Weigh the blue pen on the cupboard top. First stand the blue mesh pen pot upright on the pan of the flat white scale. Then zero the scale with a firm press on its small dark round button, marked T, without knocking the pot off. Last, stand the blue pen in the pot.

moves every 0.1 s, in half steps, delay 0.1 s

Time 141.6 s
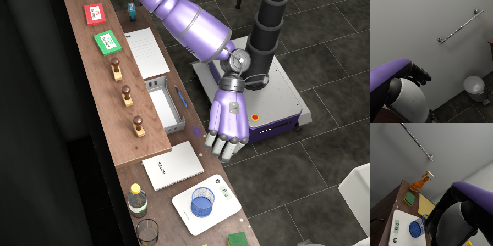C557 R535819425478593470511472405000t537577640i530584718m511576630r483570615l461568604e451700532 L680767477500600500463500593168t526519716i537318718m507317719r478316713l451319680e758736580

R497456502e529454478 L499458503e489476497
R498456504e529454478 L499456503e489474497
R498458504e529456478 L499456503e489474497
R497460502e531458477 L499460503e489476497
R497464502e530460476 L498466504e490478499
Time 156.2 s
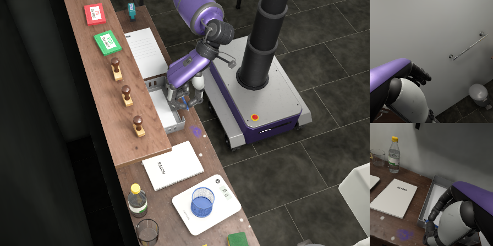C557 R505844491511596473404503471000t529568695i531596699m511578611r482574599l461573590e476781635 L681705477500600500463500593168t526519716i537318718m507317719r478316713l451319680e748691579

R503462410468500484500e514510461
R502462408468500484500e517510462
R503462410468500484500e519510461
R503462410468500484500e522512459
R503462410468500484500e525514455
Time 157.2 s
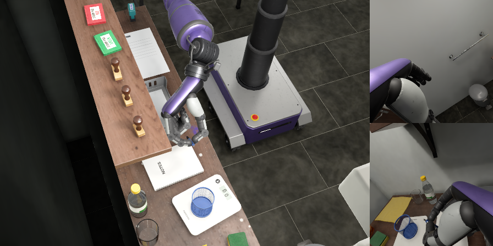C557 R510823436537561430408515465000t529568695i531596699m511579609r482575598l461574589e480783621 L681705477500600500463500593168t526519716i537318718m507317719r478316713l451319680e748691579

R505466409469502483500e557516432
R505466409470502485500e566518427
R505468409470504485500e577516422
R505468409470504485500e588514416
R506470411471504487500e599512412
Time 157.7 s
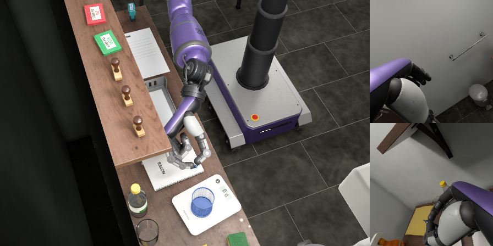C557 R512812408545534417411519459000t529568695i532596699m511579609r482575598l461574589e490786607 L681705477500600500463500593168t526519716i537318718m507317719r478316713l451319680e748691579

R504472412473504486500e608508404
R506480423478506485500e617502406
R504494435482506490500
R505510458489506493500
R503520482495506496500 L498498504
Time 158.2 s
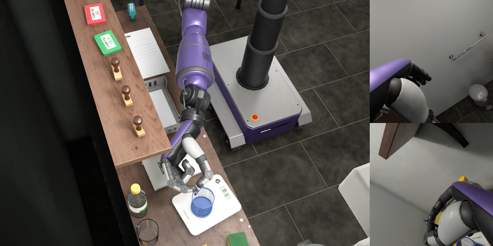C557 R513806385549508413414520453000t529568695i532596699m511579609r482575598l461574589e509786589 L681705477500600500463500593168t526519716i537318718m507317719r478316713l451319680e748691579

R501516497
hold
R499498503
hold
hold
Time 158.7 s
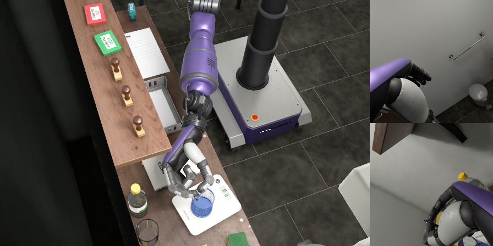C557 R514809384547507412413520455000t529568695i532596699m511579609r482575598l461574589e518787586 L681705477500600500463500593168t526519716i537318718m507317719r478316713l451319680e748690579

hold
R495496503
R494494506
hold
Rt500508497i502486491
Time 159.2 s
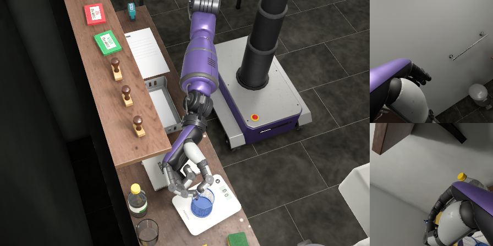C557 R514809384546507412413520456000t529568695i532596699m511579609r482575598l461574589e518787586 L681705477500600500463500593168t526519716i537318718m507317719r478316713l451319680e748691579

hold
hold
R501500513493504500500
R505504527485506502500
R512514540483510503500
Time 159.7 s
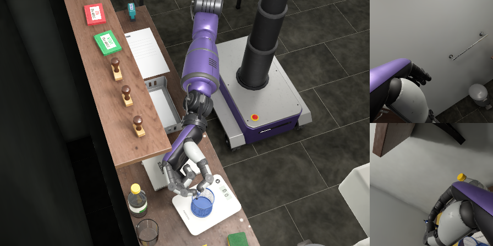C557 R514809385546504411412519456000t528568695i532596699m511579609r482575598l461574589e522787586 L681705477500600500463500593168t526519716i537318718m507317719r478316713l451319680e748691579

R511516542482512501500
R510538536486510499500e636470451
R503562524490508499500e579470442
R497578515e531474438
R497582511498504497500e495480440
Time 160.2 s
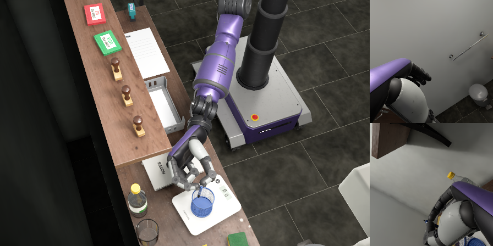C557 R516819393541495409410511458000t528568695i532596699m511579609r482575598l461574589e549786586 L681705477500600500463500593168t526519716i537318718m507317719r478316713l451319680e748691579

R494570510501504497500e479482445
R496558509e477482449
R497540506e484482454
R498526504
R498514504
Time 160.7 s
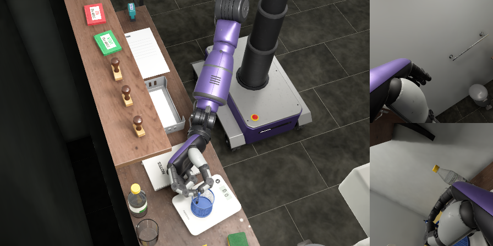C557 R515836395539492408409511460000t528568695i532596699m511579609r482575598l461574589e545784578 L681705477500600500463500593168t526519716i537318718m507317719r478316713l451319680e748691579

hold
hold
hold
hold
Rt500506498i502490494
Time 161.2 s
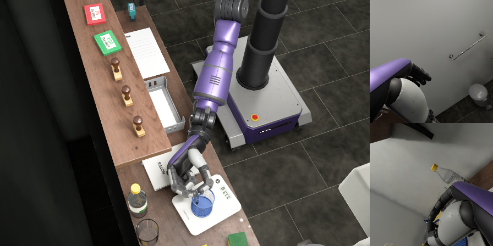C557 R515837395539494408409512460000t528568695i532596699m511579609r482575598l461574589e545784578 L681705477500600500463500593168t526519716i537318718m507317719r478316713l451319680e748691579

Rt500502499i501497498l501500500
Rt500499500i500501500l500500501
Rt500497500i500503500l500500501
Rt500496500i499504500l501500500
Rt500492500i498509500m500499505r500499503l501499502
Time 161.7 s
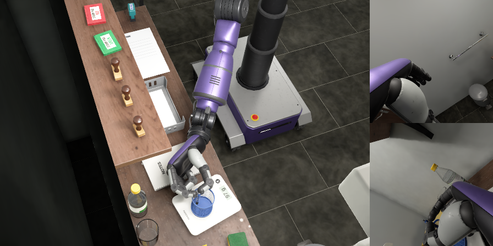C557 R515837395539494408409512460000t528566695i532598699m511579609r482575598l461574590e545784578 L681705477500600500463500593168t526519716i537318718m507317719r478316713l451319680e748691579

Rt501487500i498513499m500499510r500500506l502496508
Rt501489501m500499510r500498506l501498506
Rm499500511r500497511l501497509
Rt500498500m499499509l501498507
Rm500498507r500501505l502498505
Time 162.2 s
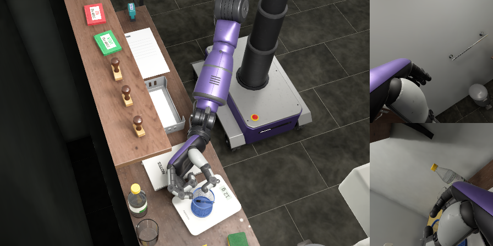C557 R515837395539494408409512460016t529552696i530612698m511578623r483572609l462569599e545784578 L681705477500600500463500593168t526519716i537318718m507317719r478316713l451319680e748691579

Rm500499505r500500504l501500503
R497494506
R491486517
R486474531r500499502
R480462544r500499501l501500501e484516540
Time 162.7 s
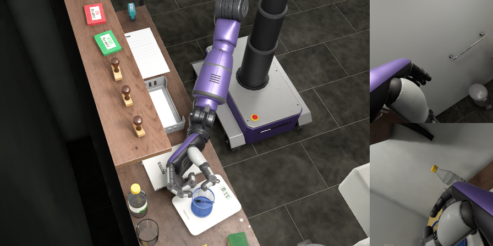C557 R514835397539495408409512460015t529552695i530612698m511576629r483571615l462569604e545785580 L681705477500600500463500593168t526519716i537318718m507317719r478316713l451319680e748691579

R476452554e473520553
R474444555e470518555
R478440553e468514549
R478438550e467510543
R479440547e470508536
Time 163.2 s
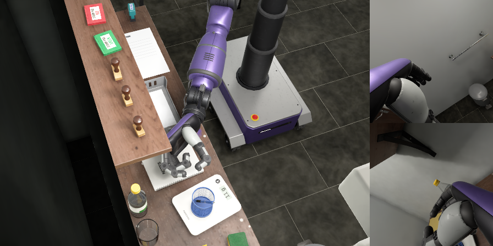C557 R509822410539497408409513461015t529552695i530612698m511576629r483571616l463569604e540791603 L681705477500600500463500593168t526519716i537318718m507317719r478316713l451319680e748690578

R482446541e473504525
R485456534e478502513
R490468522
R494482513
R497490506
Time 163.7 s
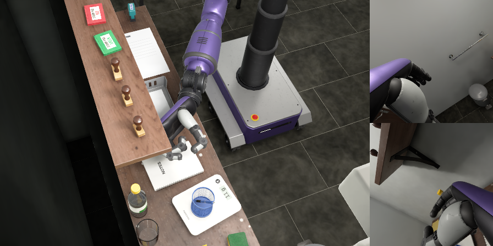C557 R505810419539496408409513461015t529552695i530612698m511576630r483571616l463569604e535793617 L681705477500600500463500593168t526519716i537318718m507317719r478316713l451319680e748690579

hold
hold
hold
hold
hold
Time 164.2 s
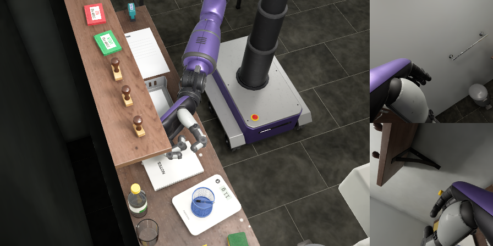C557 R505809420539494408409512460015t529552695i530612698m511576630r483571616l463569604e534793618 L681705477500600500463500593168t526519716i537318718m507317719r478316713l451319680e748691579

R499500503
hold
hold
hold
hold
hold
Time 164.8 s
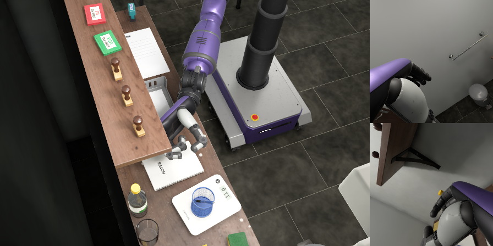C557 R505810420540494408409512460015t529552695i530612698m511576630r483571616l463569604e534793618 L681705477500600500463500593168t526519716i537318718m507317719r478316713l451319680e748691579

hold
hold
hold
hold
hold
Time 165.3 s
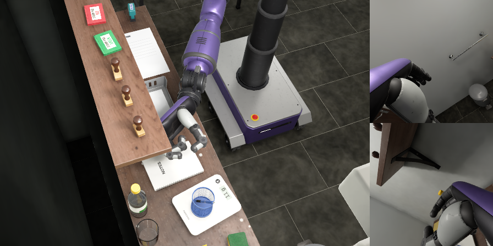C557 R505810420539494408409512460015t529552695i530612698m511576630r483571616l463569604e534793618 L681705477500600500463500593168t526519716i537318718m507317719r478316713l451319680e748691579

done
